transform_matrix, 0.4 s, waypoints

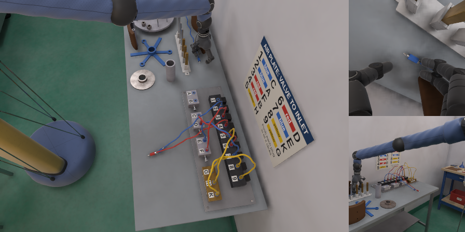R 559 -1055 23, 2 -6 -100, 67 74 -3, 60, tips 0 -42 168, 15 40 169, -15 41 169. Base. Camera -395 -1091 1041, 46 11 -88, 20 -98 -1
matrix: -0.738 0.674 0.018 0.559 0.672 0.738 -0.063 -1.055 -0.056 -0.034 -0.998 0.023; gripper: 0.060; thumb: 0.000 -0.042 0.168; index: 0.015 0.040 0.169; middle: -0.015 0.041 0.169
base: 0.000 0.000 0.000

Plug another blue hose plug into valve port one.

matrix: -0.738 0.674 0.020 0.558 0.672 0.738 -0.066 -1.056 -0.059 -0.036 -0.998 0.012; thumb: 0.000 -0.042 0.167; middle: -0.015 0.040 0.169
base: 0.000 0.000 0.001
